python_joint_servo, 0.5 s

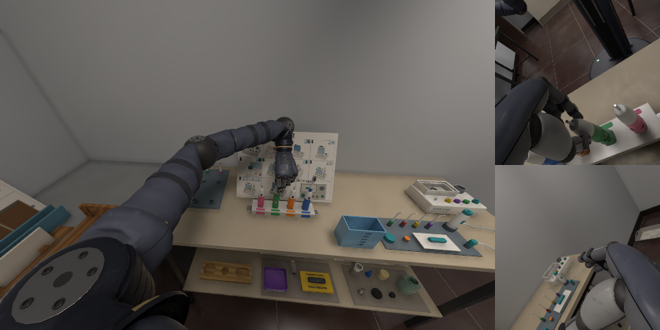R joints -36 32 77 129 99 -57 54, 338 -470 290, 71 67 -21, 69 -72 3, 96, tips 15 -12 123, 21 106 124, 4 106 125, -13 107 122, -28 104 102. L joints 87 32 -86 56 120 -108 -114, 557 222 132, -1 0 -100, 81 59 0, 8, tips 15 -31 124, 15 -63 125, 7 -45 62, -10 -42 56, -22 -42 51. Torso joints 638. Base. Head 36 36. Camera 121 51 565, 66 47 -59, 58 -81 0
right.servo_j([-0.632, 0.555, 1.350, 2.259, 1.723, -0.992, 0.947])
right.gripper.move(0.096)
right.move_thumb(0.015, -0.012, 0.123)
right.move_index(0.021, 0.106, 0.124)
right.move_middle(0.004, 0.106, 0.125)
right.move_ring(-0.013, 0.107, 0.122)
right.move_little(-0.028, 0.104, 0.102)
left.servo_j([1.519, 0.553, -1.501, 0.984, 2.094, -1.887, -1.987])
left.gripper.move(0.008)
left.move_thumb(0.015, -0.031, 0.124)
left.move_index(0.015, -0.063, 0.125)
left.move_middle(0.007, -0.045, 0.062)
left.move_ring(-0.010, -0.042, 0.056)
left.move_little(-0.022, -0.042, 0.051)
torso.move(0.638)
base.move(0.000, 0.000, 0.000)
head.move(0.621, 0.627)

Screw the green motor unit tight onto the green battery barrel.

right.servo_j([-0.632, 0.554, 1.351, 2.259, 1.724, -0.992, 0.946])
left.servo_j([1.502, 0.545, -1.498, 0.956, 2.094, -1.892, -2.008])
left.gripper.move(0.000)
left.move_thumb(0.016, -0.047, 0.119)
left.move_index(0.018, -0.047, 0.120)
left.move_ring(-0.011, -0.042, 0.056)
head.move(0.620, 0.627)
